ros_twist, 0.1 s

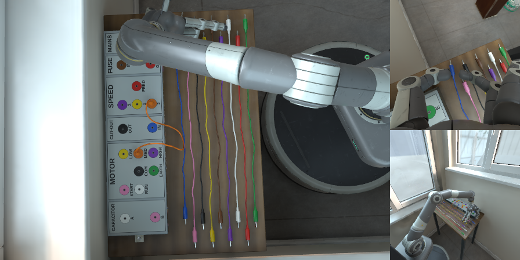R 470 -427 52, -49 -29 -82, -63 77 10, 16, tips 0 -21 158, 30 123 159, 0 18 160, -30 122 159. Base. Camera 614 12 1373, -4 -11 -99, -90 43 -1

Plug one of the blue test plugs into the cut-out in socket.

twist: {linear: {x: 0.000, y: 0.001, z: -0.085}, angular: {x: -0.01, y: 0.00, z: -0.04}}
gripper: {position: 0.016}
thumb: {thumb_x: 0.000, thumb_y: 0.000, thumb_z: 0.000}
index: {index_x: 0.000, index_y: 0.000, index_z: 0.000}
middle: {middle_x: 0.000, middle_y: 0.000, middle_z: 0.000}
ring: {ring_x: 0.000, ring_y: 0.000, ring_z: 0.000}
cmd_vel: {linear: {x: 0.000, y: 0.000}, angular: {z: 0.00}}
